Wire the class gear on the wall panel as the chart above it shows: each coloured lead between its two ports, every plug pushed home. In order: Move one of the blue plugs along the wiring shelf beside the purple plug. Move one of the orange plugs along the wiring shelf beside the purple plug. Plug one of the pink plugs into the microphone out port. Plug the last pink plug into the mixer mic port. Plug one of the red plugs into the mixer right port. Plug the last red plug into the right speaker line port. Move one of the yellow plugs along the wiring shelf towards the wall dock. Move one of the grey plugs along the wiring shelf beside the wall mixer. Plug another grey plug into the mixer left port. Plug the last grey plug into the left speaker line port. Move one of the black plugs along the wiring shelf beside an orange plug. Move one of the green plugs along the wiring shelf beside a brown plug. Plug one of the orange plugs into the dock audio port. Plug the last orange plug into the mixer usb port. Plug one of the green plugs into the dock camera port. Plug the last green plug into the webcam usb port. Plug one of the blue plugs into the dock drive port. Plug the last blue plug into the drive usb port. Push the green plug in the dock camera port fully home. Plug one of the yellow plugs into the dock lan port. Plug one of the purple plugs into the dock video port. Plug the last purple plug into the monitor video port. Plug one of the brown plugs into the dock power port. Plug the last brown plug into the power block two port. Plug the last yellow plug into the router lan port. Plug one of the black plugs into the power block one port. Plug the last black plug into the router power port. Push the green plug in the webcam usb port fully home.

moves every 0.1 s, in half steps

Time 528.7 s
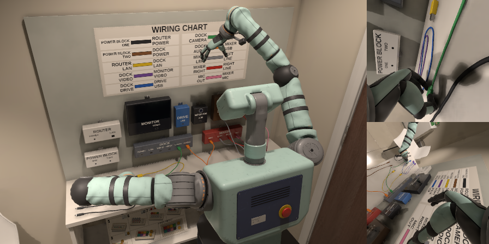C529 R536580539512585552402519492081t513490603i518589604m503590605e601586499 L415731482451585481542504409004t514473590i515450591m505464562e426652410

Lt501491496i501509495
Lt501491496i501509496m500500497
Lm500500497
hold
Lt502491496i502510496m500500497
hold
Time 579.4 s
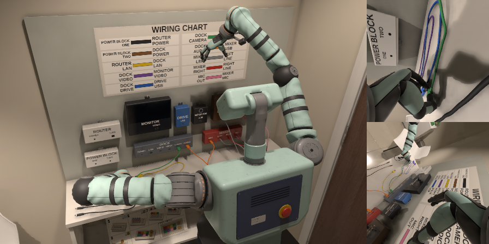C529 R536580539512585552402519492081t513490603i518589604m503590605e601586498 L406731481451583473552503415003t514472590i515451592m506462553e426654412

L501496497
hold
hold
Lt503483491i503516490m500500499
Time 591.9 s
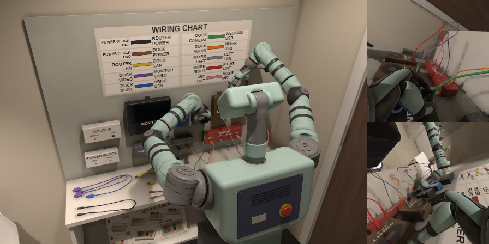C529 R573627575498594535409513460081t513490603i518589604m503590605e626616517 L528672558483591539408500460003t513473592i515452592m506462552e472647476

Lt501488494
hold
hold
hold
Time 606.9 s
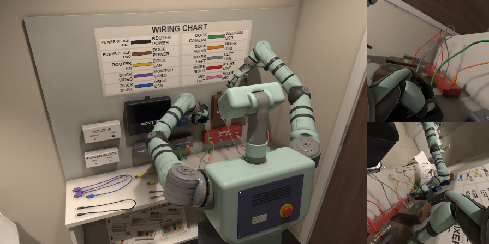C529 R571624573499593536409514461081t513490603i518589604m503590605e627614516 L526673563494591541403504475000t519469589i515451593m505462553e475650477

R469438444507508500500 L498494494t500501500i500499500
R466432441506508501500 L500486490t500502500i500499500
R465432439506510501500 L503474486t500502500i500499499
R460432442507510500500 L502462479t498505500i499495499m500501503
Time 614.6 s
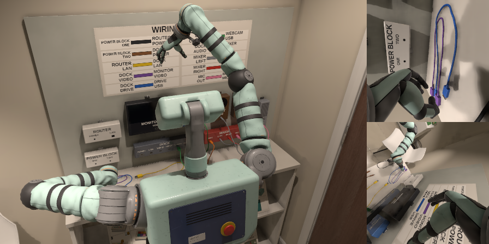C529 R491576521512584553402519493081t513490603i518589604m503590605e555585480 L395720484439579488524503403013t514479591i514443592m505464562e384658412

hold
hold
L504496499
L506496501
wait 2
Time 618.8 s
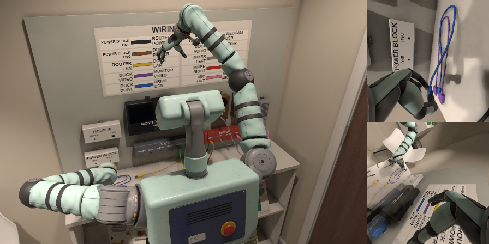C529 R491576521512584553402519493081t513490603i518589604m503590605e555585480 L394714484440579487526503403006t515474590i516450592m505462552e383655411

L503398501t502486493i502514492e493450493
L503434501t502484491i502516490m500500501e496470498
L502476499t502481489i504517488e499490503
Lt502482490i504517489
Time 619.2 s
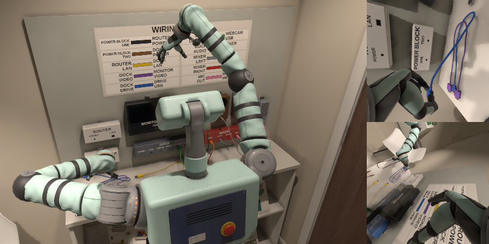C529 R491576521512584553402519493081t513490603i518589604m503590605e554585480 L395700484440579487526503403006t515474590i515450592m505462552e382648410

Lt501486493i503513492m500500499
Lt501490495i502510495
hold
L502484499499502503500
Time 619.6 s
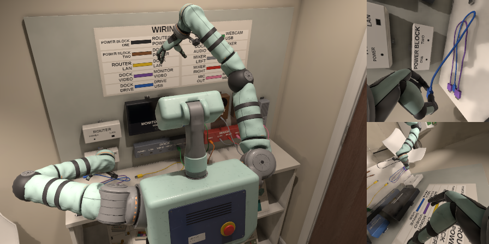C529 R491576521512584553402519493081t513490603i518589604m503590605e554585480 L394700484440579487526503403006t515474590i515450592m505462552e382647410

L500460500499504506500
L498436501498508508500
L498418501495510511500
L496408501495510513500
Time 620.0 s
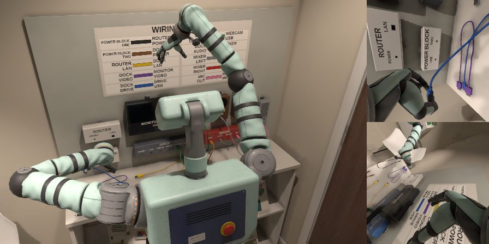C529 R491576521512584553402519493081t513490603i518589604m503590605e554585480 L393688485435575489520503402006t515474590i516450592m505462552e382642409

L496404501495510513500
L497404502496512512500
L495404503497512514500t501489495i502511494m500500501
L492404506497510514500
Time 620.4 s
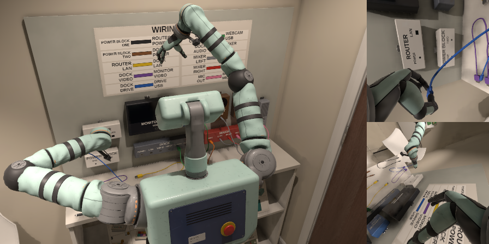C529 R491576521512584553402519493081t513490603i518589604m503590605e554585480 L392667486427568493511502401006t515474590i516450592m505462552e382633406

L490404507497510514500t501487493i502513492
L490404510497512514500t501485492i501515491e505470497
L487406513499512513500t502482490i502517489e506470498
L485406517499512513500t502480488i504518487
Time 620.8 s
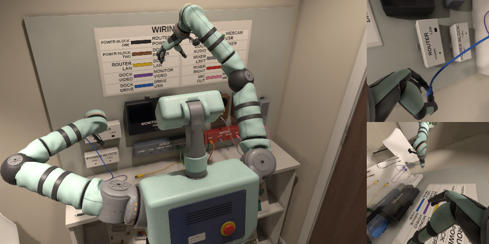C529 R491576521512584553402519493081t513490603i518589604m503590605e555585480 L388646488420560499502501400006t514474590i515450592m505462552e383626405

L485408517499512513500t503479487i504520485
L485406517502512513500
L486406515502512513500
L487406513502510513500
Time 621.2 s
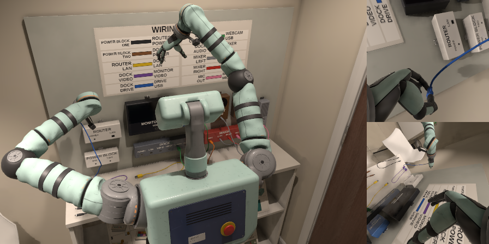C529 R491576521512584553402519493081t513490603i518589604m503590605e554585480 L384626493415552506493500400005t514474590i516450592m505462552e384622406

L488406511502510513500
L492406510502510513500
L493406507501508512500
L496414505502506511500
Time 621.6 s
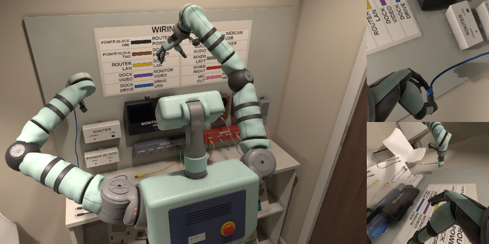C529 R491576521512584553402519493081t513490603i518589604m503590605e554585480 L381605496412545512486500401005t514473591i516450592m505462552e387617410

L498428504504504509500
L499450498502502506500
L500476490
L503492483t503480488i504519487
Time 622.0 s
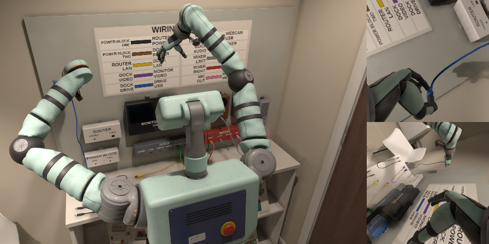C529 R491576521512584553402519493081t513490603i518589604m503590605e554585480 L380595496410541515484500401005t514473591i516450592m505462552e388614412

L504496481501500502500t502484491i503515490m500500499
L502496482501498502500t502489494i502511493
L505498482t501490495i502510494
L505498482500498500500
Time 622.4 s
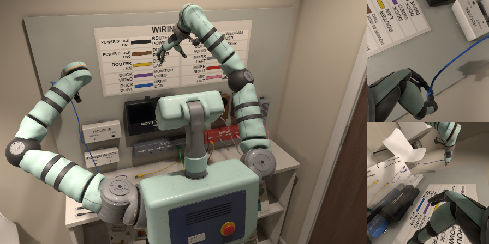C529 R491576521512584553402519493081t513490603i518589604m503590605e554585480 L380595492410540514485500401006t515474591i515450592m505462552e387614409

L503496483m500500501
L502496482
L504496481500498500500
L505496482
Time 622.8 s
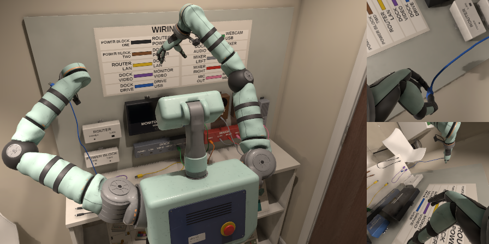C529 R491576521512584553402519493081t513490603i518589604m503590605e554585480 L380595488409540513486501401006t515474591i515450592m505462552e387614406

L503496483499498498500
L503496483
L504496488
L504496492
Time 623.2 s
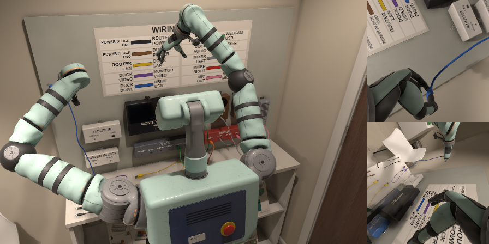C529 R491576521512584553402519493081t513490603i518589604m503590605e554585480 L380595485410541512487500401006t515474591i515450592m505462553e386614404

hold
hold
hold
hold
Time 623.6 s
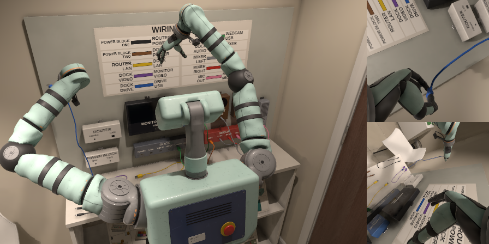C529 R491576521512584553402519493081t513490603i518589604m503590605e554585480 L381595485410541512487500401006t515474591i515450592m505462553e386614404

hold
L505496497
hold
hold
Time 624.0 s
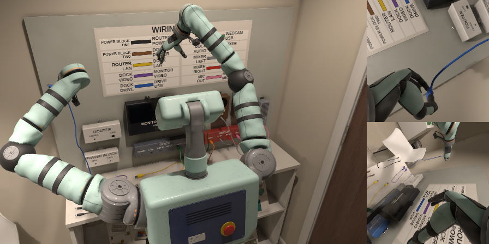C529 R491576521512584553402519493081t513490603i518589604m503590605e554585480 L381595485410541512487500401006t515474591i515450592m505462553e386614404

hold
hold
hold
hold
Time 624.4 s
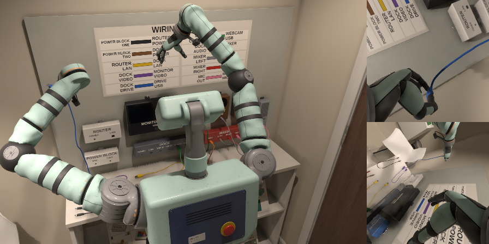C529 R491576521512584553402519493081t513490603i518589604m503590605e554585480 L381595485410541512487500401006t515474591i515450592m505462553e386614404

hold
hold
hold
hold
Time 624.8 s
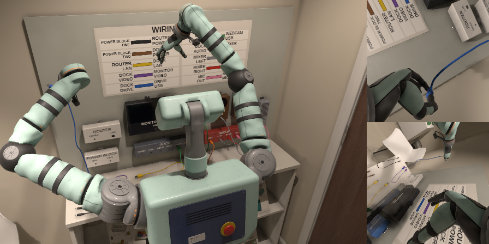C529 R491576521512584553402519493081t513490603i518589604m503590605e554585480 L381595485410541512487500401006t515474591i515450592m505462553e386614404

hold
hold
hold
hold
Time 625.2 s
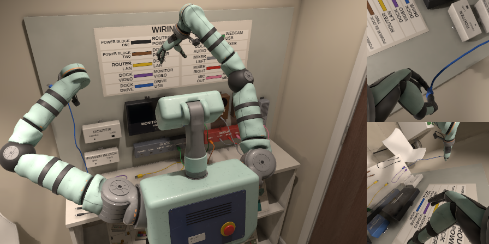C529 R491576521512584553402519493081t513490603i518589604m503590605e554585480 L381595485410541512487500401006t515474591i515450592m505462553e386614404

hold
hold
hold
hold
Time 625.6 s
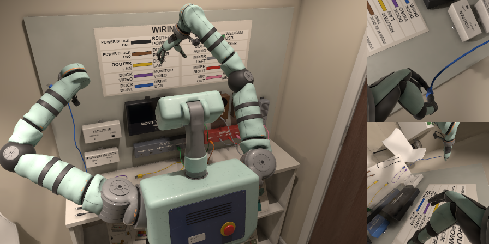C529 R491576521512584553402519493081t513490603i518589604m503590605e554585480 L381595485410541512487500401006t515474591i515450592m505462553e386614404

hold
hold
hold
hold
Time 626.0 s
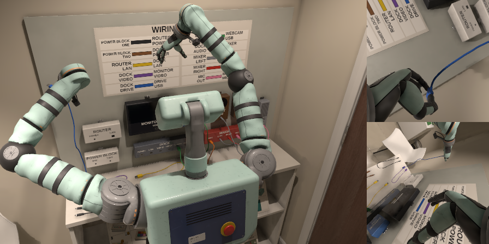C529 R491576521512584553402519493081t513490603i518589604m503590605e554585480 L381595485410541512487500401006t515474591i515450592m505462553e386614404

hold
hold
hold
hold
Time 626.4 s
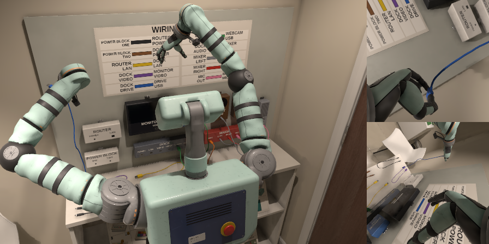C529 R491576521512584553402519493081t513490603i518589604m503590605e554585480 L381595485410541512487500401006t515474591i515450592m505462553e386614404

hold
hold
hold
hold
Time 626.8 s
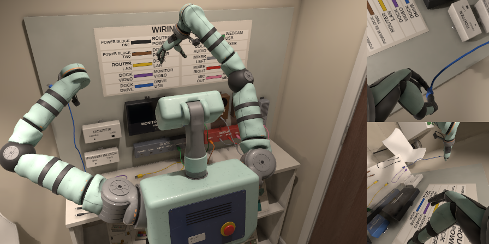C529 R491576521512584553402519493081t513490603i518589604m503590605e554585480 L381595485410541512487500401006t515474591i515450592m505462553e386614404

hold
hold
hold
hold
L502502496501498502500
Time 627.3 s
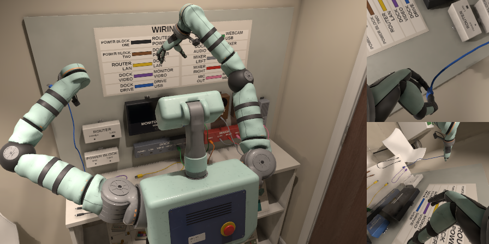C529 R491576521512584553402519493081t513490603i518589604m503590605e554585480 L381595485410541512487500401006t515474591i515450592m505462553e386614404

L503510493
L502512492
L500510493
L500510493500498500500
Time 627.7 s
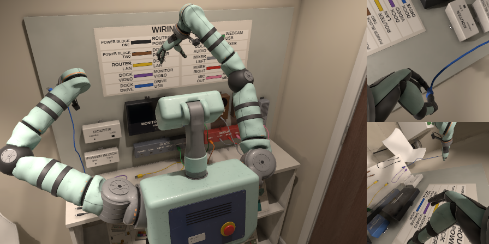C529 R491576521512584553402519493081t513490603i518589604m503590605e554585480 L380598483409540511488501401006t515474591i515450592m505462553e386615401

L503510493
L503510493
L502510492500498500500
L500510493
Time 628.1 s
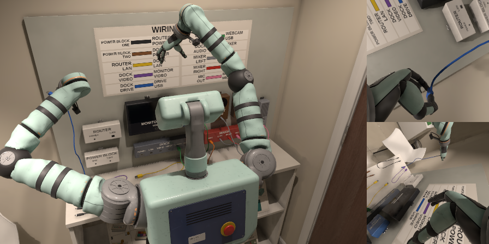C529 R491576521512584553402519493081t513490603i518589604m503590605e554585480 L380601482409540510489500401006t515474591i515450592m505462553e385616399

L501510494
L503510493500498500500
L502510492
L501508494t499490495
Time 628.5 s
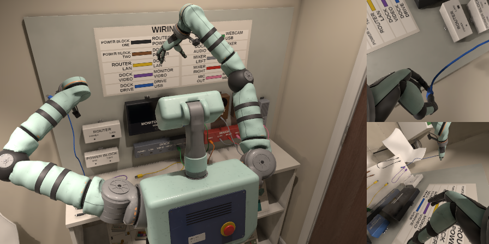C529 R491576521512584553402519493081t513490603i518589604m503590605e554585480 L379605481409540509490501400006t515474591i515450592m505462553e384617397

L502504496
L503506498
L503510498
L503510498
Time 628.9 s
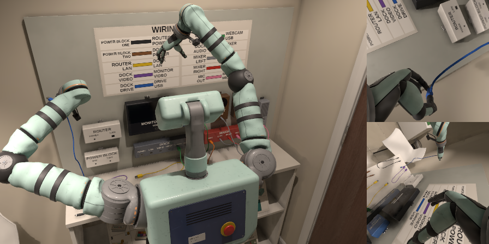C529 R491576521512584553402519493081t513490603i518589604m503590605e554585480 L379607481409540509490501400006t513474590i515450592m505462553e384617396

L503510498
L503510498
L503510498
L504510499
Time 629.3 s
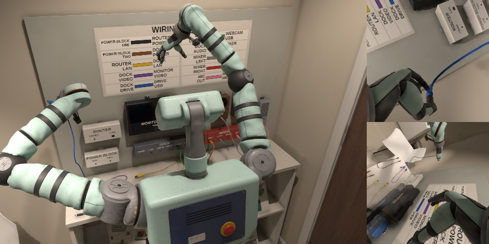C529 R491576521512584553402519493081t513490603i518589604m503590605e554585480 L379610481409540509490501400006t512474590i515450592m505462553e384618395

L506510501
L516508501499502498500e501498504
L528506505499504496500e502494511
L543508509498506494500t502490496i502511494
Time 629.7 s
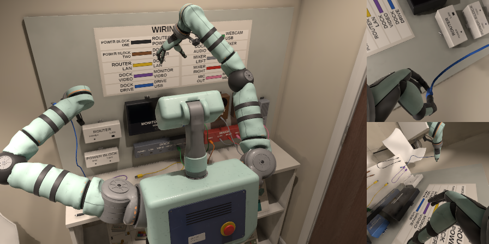C529 R491576521512584553402519493081t513490603i518589604m503590605e555585480 L382612482410542510489500401006t512474590i515450592m505462553e384618395

L555514513497508492500
L570522517499512488500
L582528521498514487500
L585532522497516485500t502489495i502511493
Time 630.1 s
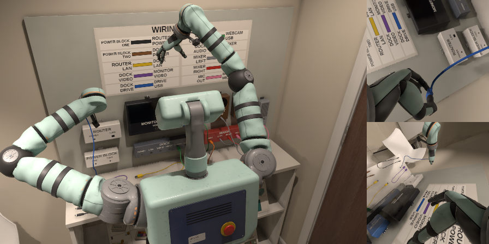C529 R491576521512584553402519493081t513490603i518589604m503590605e555585480 L399619487415550518479500402006t513474590i515450592m505462553e385617402

L586536523496516483500t503487494i503513492
L585540522494518485500t503484492i504515490
L585542522494518485500t503482490i504517488
L584542523495518486500t503480489i504518487
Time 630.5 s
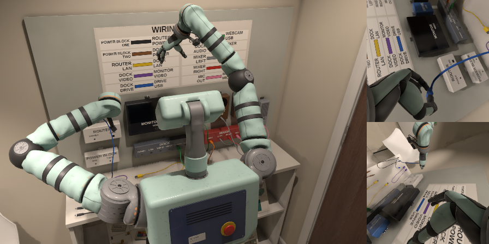C529 R491576521512584553402519493081t513490603i518589604m503590605e555585480 L417629492425560526467499406006t513474590i515450592m505462553e387618412

L585542524495520486500t504479488i505520485
L583542525495522486500
L583542525495524489500
L580544525494524492500t503479487
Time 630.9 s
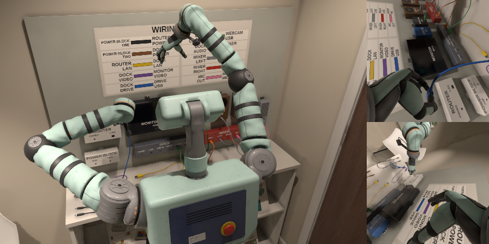C529 R491576521512584553402519493081t513490603i518589604m503590605e555585480 L436640498435567535451499413006t514474591i515450592m505462553e391622424

L580544525494524492500
L581542527496526491500
L580544528496526491500
L578546529495526493500
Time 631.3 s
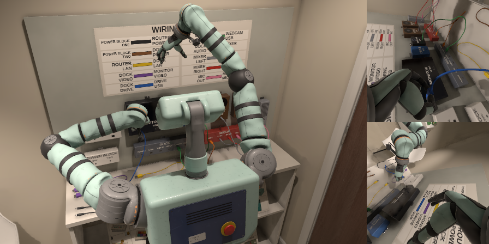C529 R491576521512584553402519493081t513490603i518589604m503590605e555585480 L454650505447573543436499423006t514474591i515450592m505462553e396628436

L574550529495526493500
L572554531497526495500
L569558533497526495500
L565560535497524495500
